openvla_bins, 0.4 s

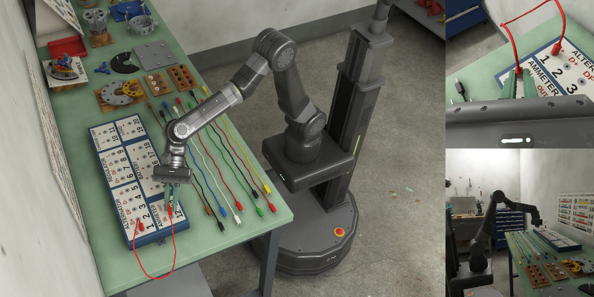R -154 173 1295, -7 100 -3, -99 -7 8, 11. Base. Camera 1146, -1 -67 -74

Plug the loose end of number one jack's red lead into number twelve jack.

128 131 130 128 128 128 0 128 128 128
